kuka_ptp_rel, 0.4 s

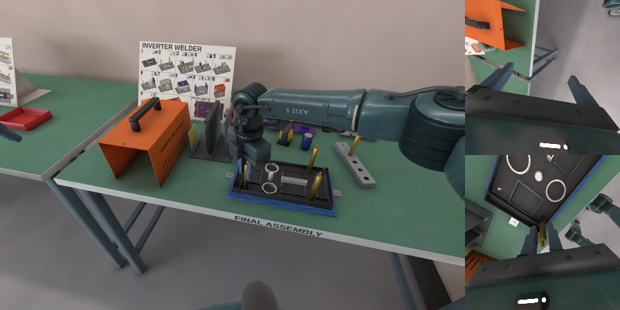R joints 93 4 -105 65 -81 79 108, 526 12 884, 0 0 -100, -75 -67 0, 20. L joints 126 106 -91 134 -85 99 -72, 308 407 1067, 43 -1 -90, -89 17 -42, 110. Torso joints 361. Base. Head 6 41. Camera 113 9 1298, 75 8 -65, 10 -99 0

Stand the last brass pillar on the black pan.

R: PTP_REL {A1 4.04, A2 0.59, A3 2.31, A4 0.85, A5 2.34, A6 4.00, A7 0.05}
